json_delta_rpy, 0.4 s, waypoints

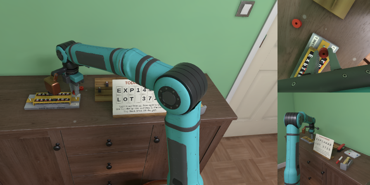R 529 519 74, 0 0 -100, -65 -76 0, 24. Camera -249 284 745, 76 -9 -64, -4 -99 9

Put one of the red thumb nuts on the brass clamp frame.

{"arm": {"position": {"x": -0.2, "y": 1.3, "z": -16.8}, "rotation": {"roll": 0.2, "pitch": 0.1, "yaw": 0.0}, "grip": 0.00}}
